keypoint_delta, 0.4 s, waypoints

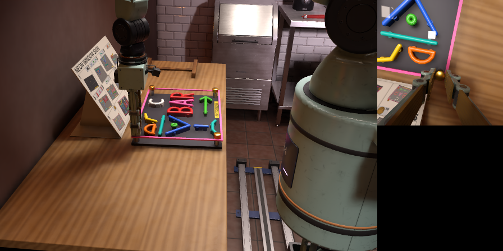R -171 624 1122, 0 100 0, 0 0 -100, 25. Base. Camera 694, 1 48 88, 100 -2 0

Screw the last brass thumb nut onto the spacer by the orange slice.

R500500500521500512479500489 B500500500
